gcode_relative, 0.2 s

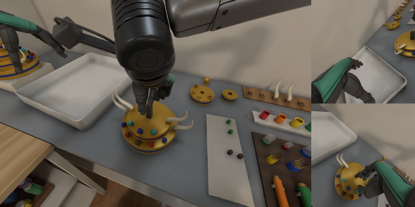R 423 7 170, -6 11 -99, 95 -29 -9, 20, tips 15 30 124, 23 64 126, 6 64 126, -10 40 66, -22 39 59. L 563 303 224, 0 0 -100, -79 61 0, 96, tips 15 12 123, 21 -106 124, 4 -106 125, -13 -107 122, -28 -104 102. Base. Head -3 31. Camera 200 -5 405, 70 -4 -72, -5 -100 1

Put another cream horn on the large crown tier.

T1 G91 G1 X-15.7 Y-11.6 Z-20.6 A-3.9 B-2.3 C0.0 S19.9
